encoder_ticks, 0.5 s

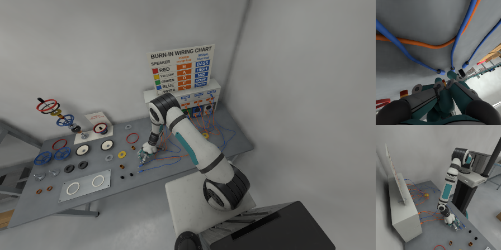R joints -23 63 95 63 45 -148, 470 344 11, -27 56 -78, -34 70 63, 48, tips 0 40 61, -15 10 72, 17 23 147, -17 23 146, 11 1 75. Torso joints 780. Base. Camera 13 164 918, 57 -20 -80, -33 -94 0
1788,2769,3130,2768,2554,359,48,0,40,61,-15,10,72,17,23,147,-17,23,146,11,1,75,780,0,0,2048

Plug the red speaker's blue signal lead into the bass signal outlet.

1790,2784,3124,2785,2551,342,47,0,36,84,6,-2,24,18,22,146,-17,23,147,-5,5,20,780,0,0,2048
